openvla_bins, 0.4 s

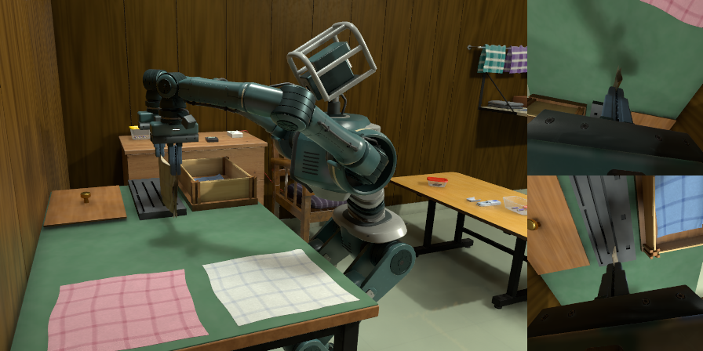R -307 -68 1283, -2 96 27, 92 -8 38, 2. L -222 -14 1091, -2 96 26, -93 8 -37, 2. Base. Camera 458, 2 -96 -26

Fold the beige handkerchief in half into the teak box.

157 102 127 127 131 128 0 156 102 128 128 131 129 0 128 128 128
